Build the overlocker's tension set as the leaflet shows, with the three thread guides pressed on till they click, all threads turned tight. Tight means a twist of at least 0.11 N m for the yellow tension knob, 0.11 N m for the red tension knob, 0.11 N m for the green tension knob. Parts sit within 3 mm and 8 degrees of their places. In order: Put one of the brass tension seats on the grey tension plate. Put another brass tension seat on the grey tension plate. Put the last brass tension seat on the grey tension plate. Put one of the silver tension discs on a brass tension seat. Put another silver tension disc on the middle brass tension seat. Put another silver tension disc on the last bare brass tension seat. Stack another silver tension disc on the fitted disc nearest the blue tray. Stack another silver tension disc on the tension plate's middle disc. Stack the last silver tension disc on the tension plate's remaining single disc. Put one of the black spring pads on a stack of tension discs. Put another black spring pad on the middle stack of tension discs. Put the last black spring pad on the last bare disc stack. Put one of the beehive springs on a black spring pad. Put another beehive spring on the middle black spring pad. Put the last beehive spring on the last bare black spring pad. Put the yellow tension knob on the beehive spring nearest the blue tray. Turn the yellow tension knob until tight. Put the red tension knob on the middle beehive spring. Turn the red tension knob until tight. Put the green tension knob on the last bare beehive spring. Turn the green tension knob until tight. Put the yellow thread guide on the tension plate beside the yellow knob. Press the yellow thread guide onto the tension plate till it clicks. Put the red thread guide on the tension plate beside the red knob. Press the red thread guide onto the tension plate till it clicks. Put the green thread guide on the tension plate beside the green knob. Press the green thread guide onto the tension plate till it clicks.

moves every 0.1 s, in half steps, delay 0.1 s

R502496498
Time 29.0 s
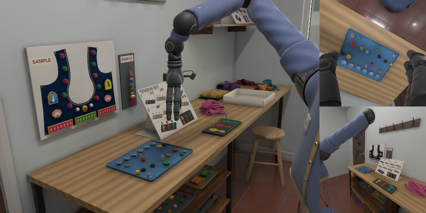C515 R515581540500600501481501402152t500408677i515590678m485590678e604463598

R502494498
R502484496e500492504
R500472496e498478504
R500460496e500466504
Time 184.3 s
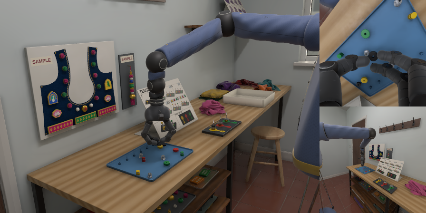C515 R497620549500600500402500482007t500482659i515518661m485505659e580495599

R568498580500482498500e576488548
R568498580500482500500e575486542
R568498578500482500500
R568496580500482500500
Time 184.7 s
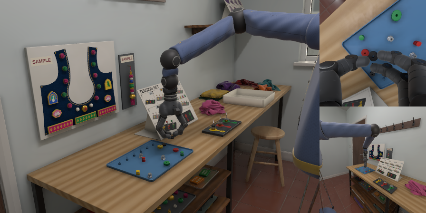C515 R512620567500600500405500469007t500482659i515518661m485505659e598492610

R568498580500480498500e581494537
R568498580502480498500e576492530
R566496578502480498500e578492528
R568496578500480500500e578494524
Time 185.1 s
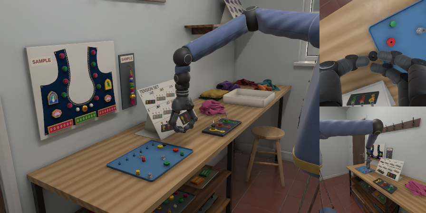C515 R525620583500600500410500457007t500482659i515518661m485505659e617490619

R568496580500480500500
R568496580502482500500
R568496580502482498500e575500516
R568498580500482498500e575498514
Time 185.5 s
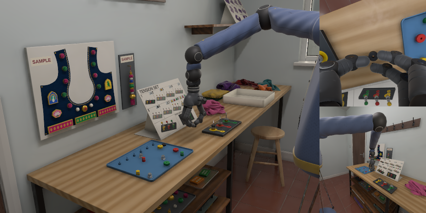C515 R542620603500600500418500442007t500482659i515518661m485505659e636489624

R566496578500482500500e575502512
R568496578502482500500e570498508
R568496578502482498500
R568496580502484498500
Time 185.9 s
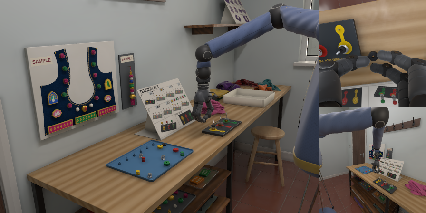C515 R557620621500600500427500431007t500482659i515518661m485505659e653488627

R566496580502486500500e570522506
R566498578500486500500e570534506
R564498575500488498500e560524503
R561496569502490498500e546514500
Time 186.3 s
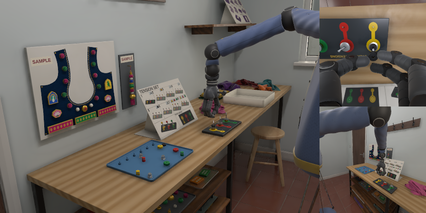C515 R572620639500600499436499423007t500482659i515518661m485505659e669491628

R550496556502492500500e536508499
R540500545502494500500e528504498
R529504533
R518506520
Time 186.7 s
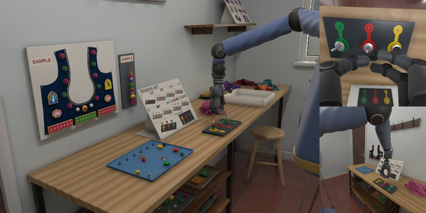C515 R582621652500600500440500420007t500482659i515518661m485505659e679493628

R507502507
hold
hold
R500496498
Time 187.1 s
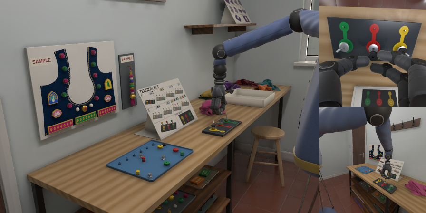C515 R584622654500600500440500420007t500482659i515518661m485505659e680493628

hold
R500500498500498500500
R500504496
R500508496
R500506498
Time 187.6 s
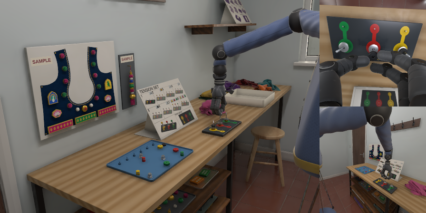C515 R584623654500600500441500419007t500482659i515518661m485505659e680494628

R500506498
R500506498
R500508498
R500512496
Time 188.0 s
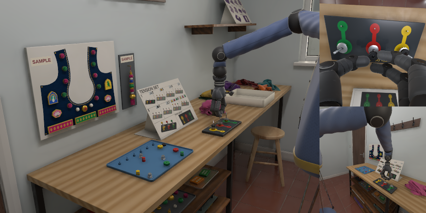C515 R584625654500600500441500419007t500482659i515518661m485505659e679495628

R502518496
R500522498
R500522498e494528503
R500518496e502530502
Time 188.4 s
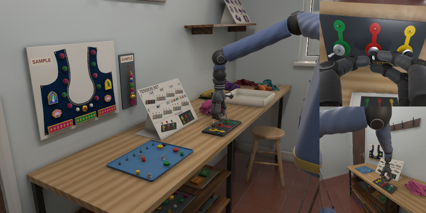C515 R584630654500600500441500419007t500482659i515518661m485505659e678497628

R500514496e500524502
R500510496
R500504498
hold
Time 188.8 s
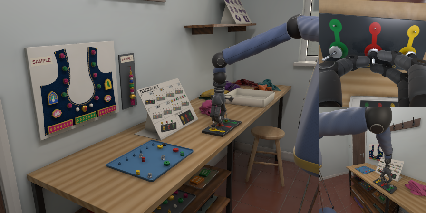C515 R584634654500600500441500419007t500482659i515518661m485505659e679501629

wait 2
Rt500502499i500497499
Rt500501500i500499500
Rt500499500i500501500m500501500
Rt500497500i500503500m500503500
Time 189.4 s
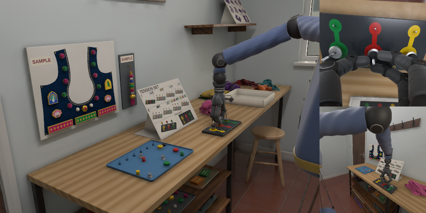C515 R584634654500600500441500419007t500482659i515518661m485505659e679501629

Rt500495500i500505500m500505500
Rt500494500i500507500m500509500
Rt500497499i500503499m500514500
Ri500499499
